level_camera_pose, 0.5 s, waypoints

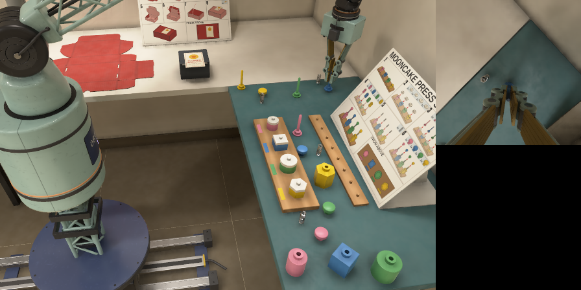R 431 761 1227, 0 100 0, 71 0 -71, 8. Base. Camera 1627, 0 67 74, 100 0 0
R608690557500600500571500429008 B500500500

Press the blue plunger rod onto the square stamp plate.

R592679544500600500571500429000
